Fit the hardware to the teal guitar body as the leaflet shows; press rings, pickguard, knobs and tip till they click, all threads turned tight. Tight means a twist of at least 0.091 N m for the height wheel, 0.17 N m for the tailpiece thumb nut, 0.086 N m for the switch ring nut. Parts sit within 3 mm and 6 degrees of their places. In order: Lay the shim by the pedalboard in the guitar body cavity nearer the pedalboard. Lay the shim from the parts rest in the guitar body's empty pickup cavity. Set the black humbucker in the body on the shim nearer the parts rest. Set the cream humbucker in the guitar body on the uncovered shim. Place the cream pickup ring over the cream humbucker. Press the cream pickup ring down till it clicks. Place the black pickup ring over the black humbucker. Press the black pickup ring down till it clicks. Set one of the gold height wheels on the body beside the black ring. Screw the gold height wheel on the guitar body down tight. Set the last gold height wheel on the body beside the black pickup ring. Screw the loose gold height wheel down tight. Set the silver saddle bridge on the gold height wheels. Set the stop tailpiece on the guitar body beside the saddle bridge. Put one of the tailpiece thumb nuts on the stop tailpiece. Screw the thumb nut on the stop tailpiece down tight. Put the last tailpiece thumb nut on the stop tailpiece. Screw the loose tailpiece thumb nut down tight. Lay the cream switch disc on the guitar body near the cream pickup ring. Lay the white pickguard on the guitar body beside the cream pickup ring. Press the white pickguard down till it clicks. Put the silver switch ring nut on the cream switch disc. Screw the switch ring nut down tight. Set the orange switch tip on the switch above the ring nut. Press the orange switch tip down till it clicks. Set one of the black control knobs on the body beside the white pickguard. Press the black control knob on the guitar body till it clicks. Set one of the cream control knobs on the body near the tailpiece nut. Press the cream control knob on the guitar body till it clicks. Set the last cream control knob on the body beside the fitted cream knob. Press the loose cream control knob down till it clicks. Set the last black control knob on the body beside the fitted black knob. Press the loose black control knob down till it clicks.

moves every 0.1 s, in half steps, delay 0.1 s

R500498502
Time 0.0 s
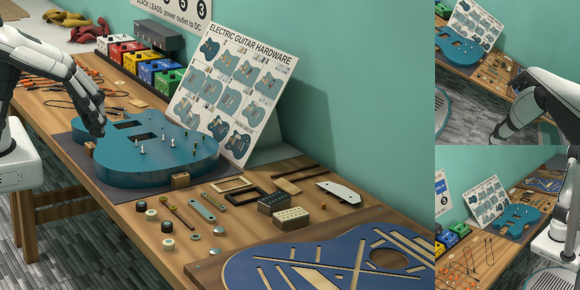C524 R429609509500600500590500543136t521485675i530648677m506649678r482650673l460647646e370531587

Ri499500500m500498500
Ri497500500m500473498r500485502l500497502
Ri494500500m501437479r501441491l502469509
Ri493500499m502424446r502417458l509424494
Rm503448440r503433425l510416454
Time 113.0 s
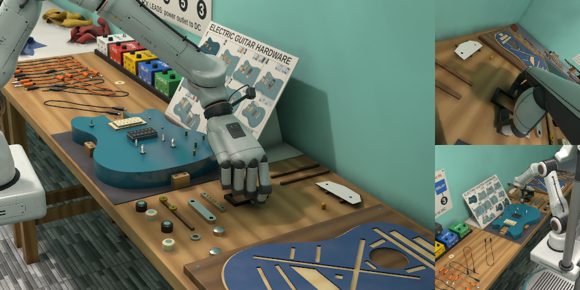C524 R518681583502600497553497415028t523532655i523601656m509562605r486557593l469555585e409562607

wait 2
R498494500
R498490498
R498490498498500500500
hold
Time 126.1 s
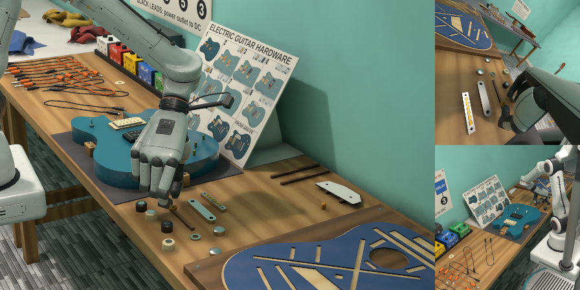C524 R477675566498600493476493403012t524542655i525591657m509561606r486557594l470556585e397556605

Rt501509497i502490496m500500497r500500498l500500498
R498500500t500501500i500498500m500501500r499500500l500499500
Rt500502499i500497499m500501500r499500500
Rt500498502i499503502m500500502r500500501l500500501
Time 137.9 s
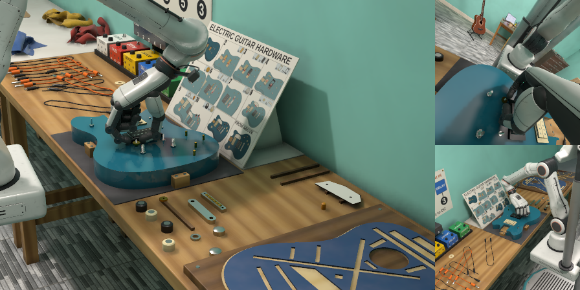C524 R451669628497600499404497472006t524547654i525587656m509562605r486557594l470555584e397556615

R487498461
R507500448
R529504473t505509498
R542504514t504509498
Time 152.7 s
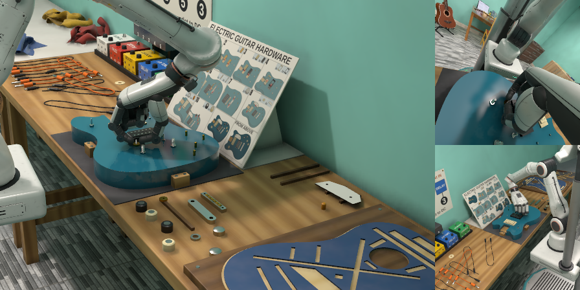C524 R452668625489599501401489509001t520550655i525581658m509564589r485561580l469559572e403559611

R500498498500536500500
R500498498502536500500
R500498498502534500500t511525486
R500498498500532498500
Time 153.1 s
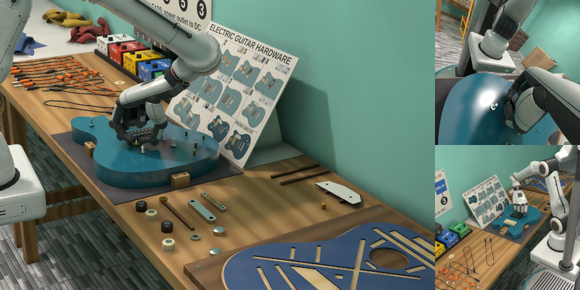C524 R452668625490599504407489534001t518551655i525581658m509564589r485561580l469559572e402558608

R500500500500494500500
hold
hold
R498500500500502500500
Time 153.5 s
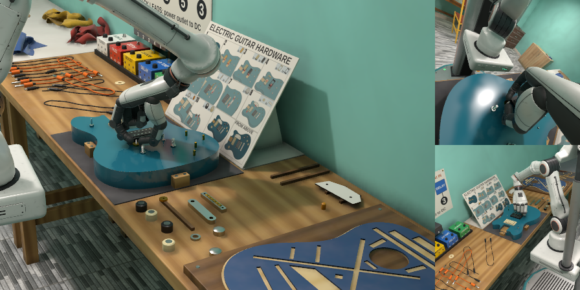C524 R452668625490599504406489534001t520550655i525581658m509564589r485561580l469559572e402558608

hold
Rt508520490i504481488
Rt503507497i501493496
R498500498t499499500i499501500
Rt499498500
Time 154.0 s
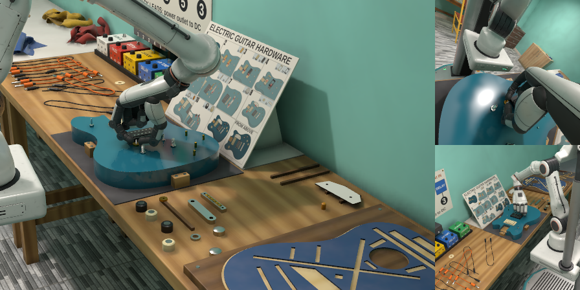C524 R452668625490599504407489534001t520550655i526581658m509564589r485561580l469559572e402558608

Rt500497500i500502500
Rt501496500i499505500m500499503r500499502l500499502
Rt503497500i500505499m500499508r500500505l500500504
Rt504499500m500499508r500499506l500499505
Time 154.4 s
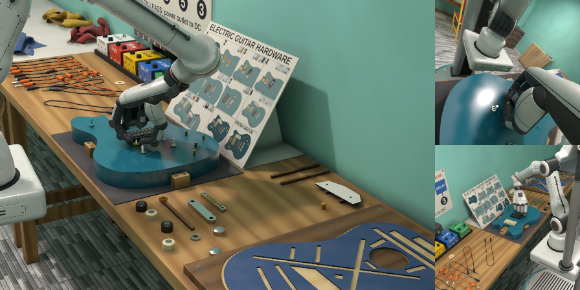C524 R452668625490599504407489534006t520547655i525585658m509563591r485560581l469559574e402558608

Ri500501499m500500509r501495506l501497508
Rt502501500m500500508r501496506
Rm500500503r500499507l501498504
Rm500500503l501500502
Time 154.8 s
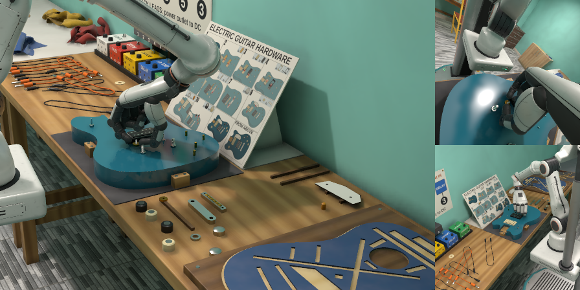C524 R452668625490599504407489535007t524546655i525587657m509562602r486556590l469556582e402558608

Rm500500503l501500502
hold
hold
R500490500
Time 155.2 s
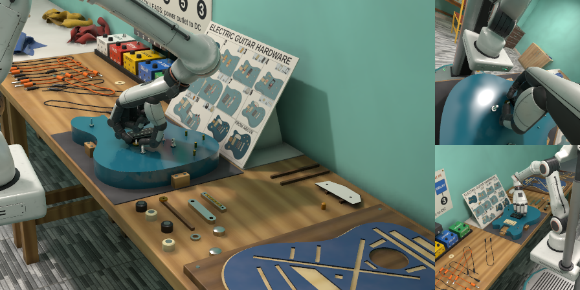C524 R452668625490599504407489535006t524547655i525587657m509562605r486557593l470556584e402558608

R500482500
R498474500
R498474500500498500500t500499500i500501500
R501478496500488500500
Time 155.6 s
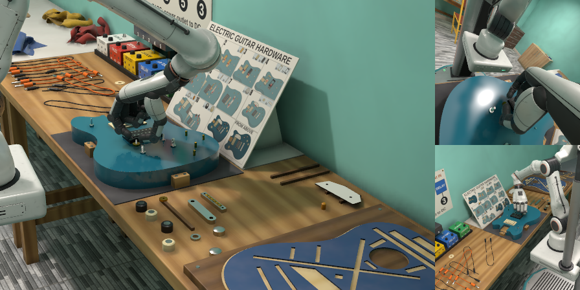C524 R452663625490599504407489534007t524547655i525587657m509562605r486557594l470556584e400557608

R504486491500476500500
R508490479500456500500t500499500
R512492468498438500500
R518494458498426500500
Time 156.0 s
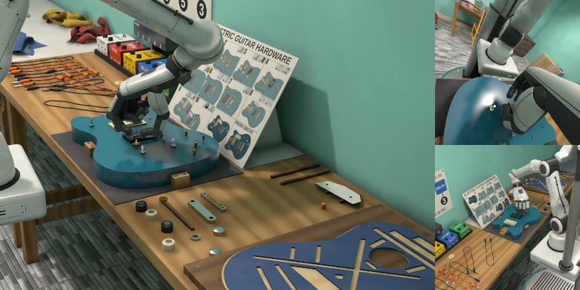C524 R454660620490599501401490503008t524545655i525588657m509562605r486557594l470556584e401558610

R518496456498424500500
R516498456498424500500
R516498454496422499500
R516498456496420499500
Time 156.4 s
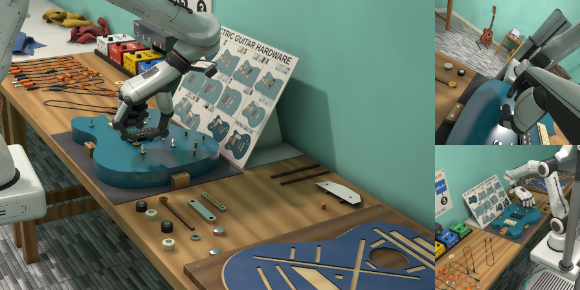C524 R458660611491600496415490449008t524545655i525588657m509562605r486557594l470556584e398557613

R516498456498422498500
R516498456498422498500
R516498456498420498500
R514500456498420498500
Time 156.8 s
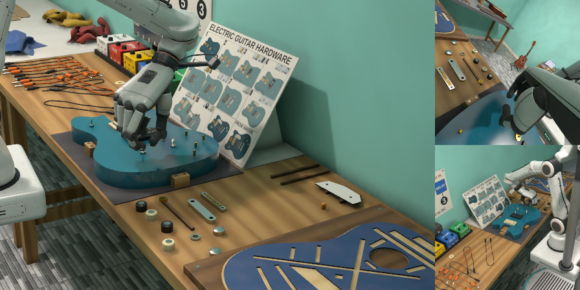C524 R462660601495600493457491410008t524545655i525588657m509562605r486557594l470556584e387552612

R514500456498422498500
R514500458498424498500
R513500460498426498500
R513502460498430498500
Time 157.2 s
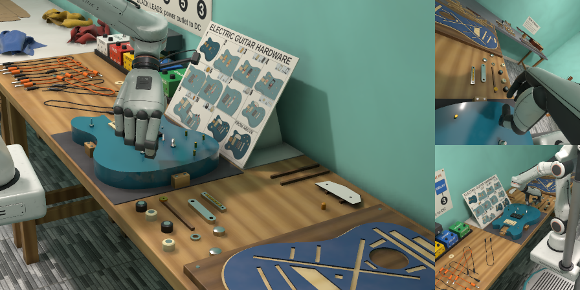C524 R466661592500600492513492401008t524545655i525588657m509562605r486557594l470556584e369549606

R511502461498434498500
R510504465500438498500
R510504469501442496500
R510506469501446496500
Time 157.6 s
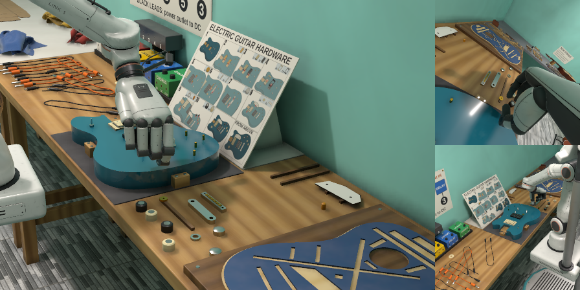C524 R469662585503600493556492418008t524545655i525588657m509562605r486557594l470556584e354550604

R509506471500450498500
R509508471500450498500
R509510473501452496500
R506510477501460496500
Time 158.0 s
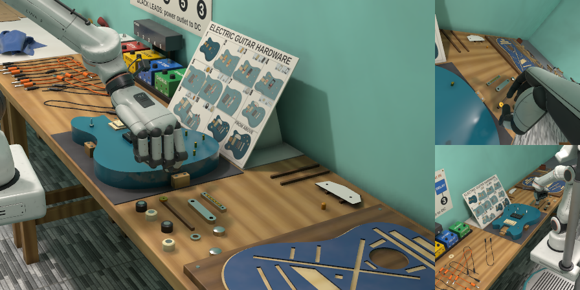C524 R471664579505600495583493444008t524545655i525588657m509562605r486557594l470556584e349551607

R505506481500468498500
R504504487500476498500
R504504489500482498500
R502506490500486498500
